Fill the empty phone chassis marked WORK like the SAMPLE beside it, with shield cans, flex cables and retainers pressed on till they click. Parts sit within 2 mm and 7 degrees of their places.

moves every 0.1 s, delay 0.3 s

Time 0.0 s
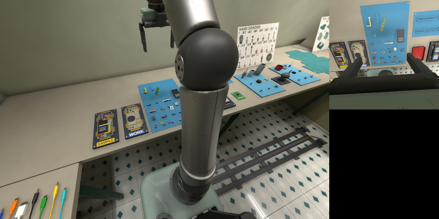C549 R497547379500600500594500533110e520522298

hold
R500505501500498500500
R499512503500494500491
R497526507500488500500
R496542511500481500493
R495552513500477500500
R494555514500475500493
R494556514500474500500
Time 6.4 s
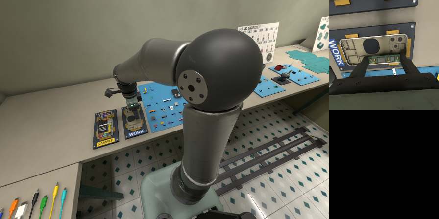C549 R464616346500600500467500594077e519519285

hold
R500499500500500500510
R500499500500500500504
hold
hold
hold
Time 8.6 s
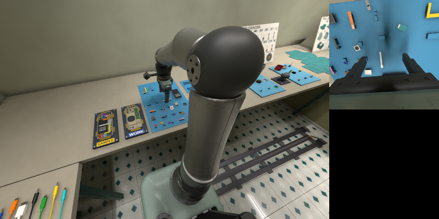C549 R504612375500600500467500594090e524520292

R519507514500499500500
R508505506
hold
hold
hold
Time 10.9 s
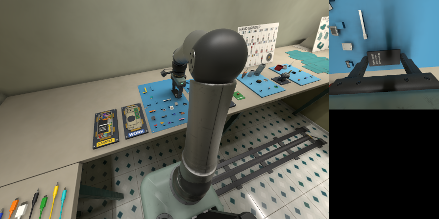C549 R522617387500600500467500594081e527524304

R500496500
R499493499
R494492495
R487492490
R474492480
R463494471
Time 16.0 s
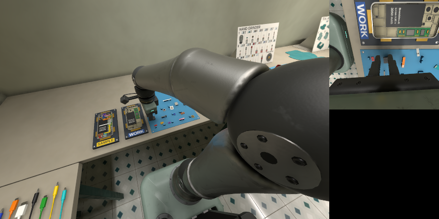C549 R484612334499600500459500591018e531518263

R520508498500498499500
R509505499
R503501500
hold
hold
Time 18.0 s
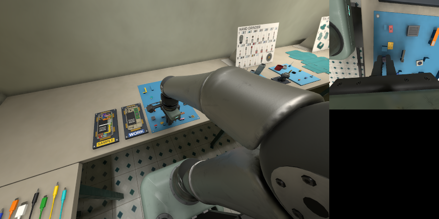C549 R509620331500600500452500588009e535519255

R500494500
R498489501
R492487503
R483488507500501500500
R469489513500503500500
R455491520500504500500
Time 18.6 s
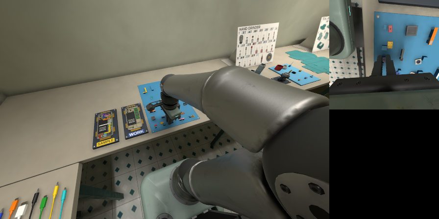C549 R508617331500600500452500588008e535519255

R447494523500504500500
R445497523500505500500
R445500524500505500500
R445502524500505501500
R445504523500505501500
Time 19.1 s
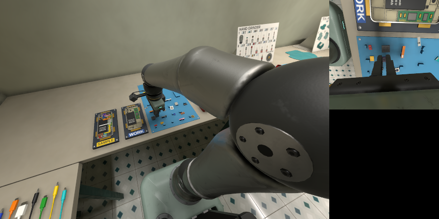C549 R492612338500600500456500590008e530518267

R450506521501504500500
R463507516501503500500
R478506510500502501500
R490503505
hold
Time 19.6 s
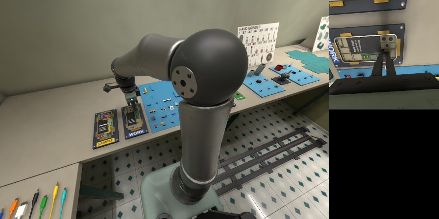C549 R460613352501600500465501594008e516521290

hold
hold
R501502500
R501503499
R500503500
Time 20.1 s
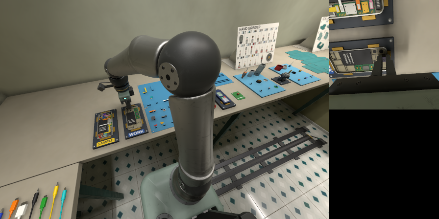C549 R453615355500600500467500594008e513522295

hold
R500500500
hold
hold
hold
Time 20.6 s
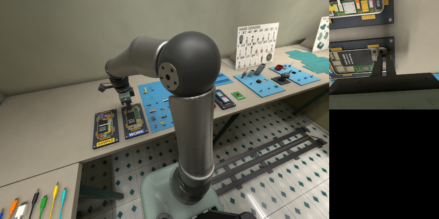C549 R454616355500600500467500594008e513522295

R500500500500500500504
hold
hold
hold
hold
hold
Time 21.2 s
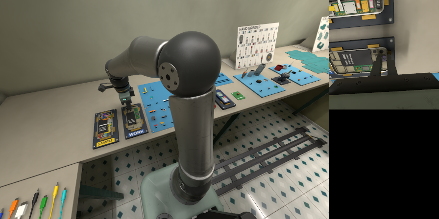C549 R454616354500600500467500594012e513522295

R500497500
R501494500
R507493499501501500500
R516494498500503500503
R531494496500505500500
R544495494500507500503
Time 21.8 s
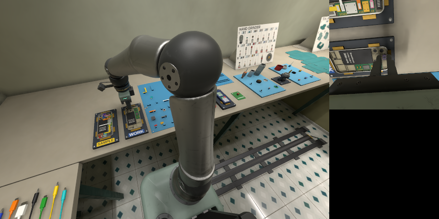C549 R454614354500600500467500594012e513522295

R551495492500508500500
R553497493500508500500
R553498493500508499500
R553500493500509499500
R553502493500509500500
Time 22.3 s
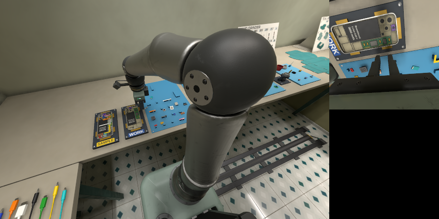C549 R472611352500600500477500597018e522519283

R553503493500508500503
R552505493499508499500
R548507494499508499500
R536508495500506500500
R522508497500503500500
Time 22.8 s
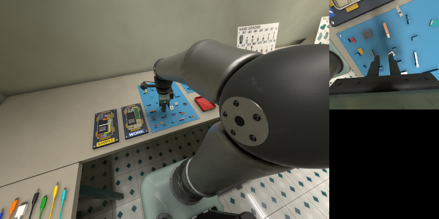C549 R505612348500600501494499600021e530518269

R509505499500501499500
R503502500
hold
hold
R499501500500502493500
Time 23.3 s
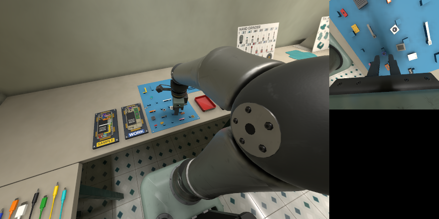C549 R518615346500600500502500600021e531518265

R500503500501504486500
R499506500501503490500
R500508500
R500508500
R500505500
R500502500
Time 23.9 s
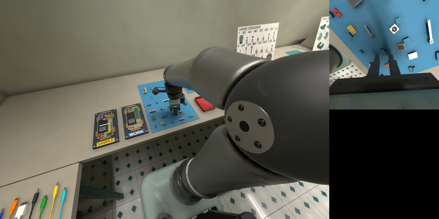C549 R518617346513599501505498600021e530518267

R500501500
R500501500500500499496
hold
R500500500500500500496
hold
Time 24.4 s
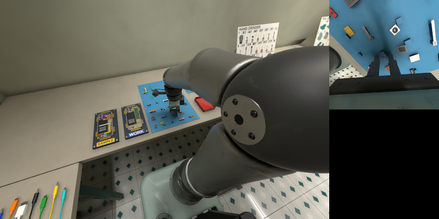C549 R518619346513599501506498600021e530518268

R500500500500500500496
hold
R500500500500500500497
hold
hold
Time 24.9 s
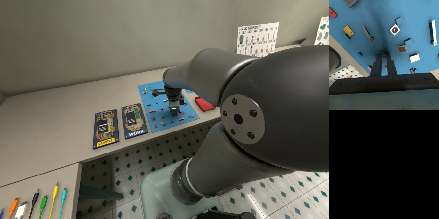C549 R518619346514599501506498600012e530518268

hold
R500494500
R499489500
R492488500500499501500
R481489502500497501500
R464491504500493502500
R449492505499490503500
R441494505499489504500
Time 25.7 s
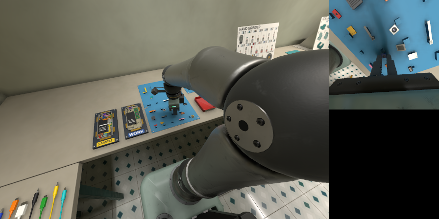C549 R517616346513599501505498600012e530518267

R438497506499489504500
R437500506499489504500
R438502506499489504500
R440504506499489505500
R444506505499489504500
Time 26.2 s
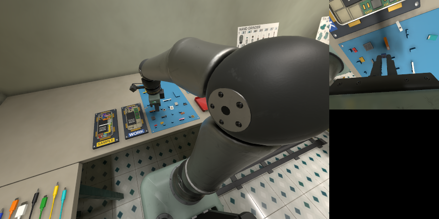C549 R490612349508600502488499599012e526518275

R458507504499492503500
R474506502499495502500
R489504501
hold
R500500501501500501500
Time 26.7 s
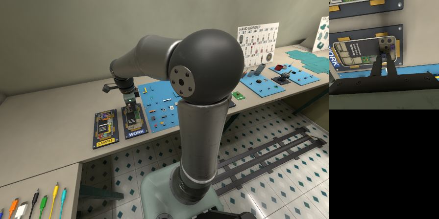C549 R461614351502600500469500595012e516521290

hold
hold
R501502500
R501503500
R500503500
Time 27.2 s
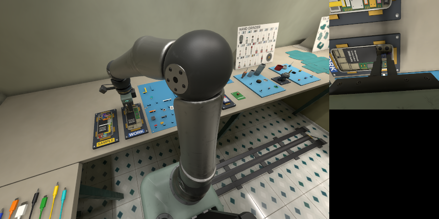C549 R456615352500600500467500594012e515521292

hold
hold
hold
R500500500500500500504
hold
